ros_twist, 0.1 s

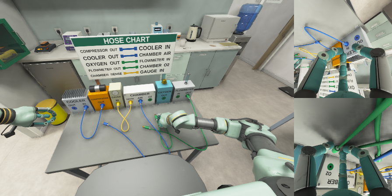R 493 -163 870, 56 20 -80, -18 98 12, 18, tips 0 -34 147, 8 4 147, -7 4 147. L 498 431 1028, 52 -29 -80, 33 94 -12, 18, tips 0 34 147, 8 -4 147, -8 -4 147. Base. Camera 106 -11 1485, 70 -11 -70, -15 -99 0

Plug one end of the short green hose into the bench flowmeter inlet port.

right_twist: {linear: {x: 0.042, y: 0.003, z: -0.006}, angular: {x: 0.00, y: 0.00, z: 0.00}}
right_gripper: {position: 0.017}
right_thumb: {thumb_x: 0.000, thumb_y: 0.000, thumb_z: 0.000}
right_index: {index_x: 0.000, index_y: 0.000, index_z: 0.000}
right_middle: {middle_x: 0.000, middle_y: 0.000, middle_z: 0.000}
left_twist: {linear: {x: 0.000, y: 0.000, z: 0.000}, angular: {x: 0.00, y: 0.00, z: 0.00}}
left_gripper: {position: 0.017}
left_thumb: {thumb_x: 0.000, thumb_y: 0.000, thumb_z: 0.000}
left_index: {index_x: 0.000, index_y: 0.000, index_z: 0.000}
left_middle: {middle_x: 0.000, middle_y: 0.000, middle_z: 0.000}
cmd_vel: {linear: {x: 0.000, y: 0.000}, angular: {z: 0.00}}
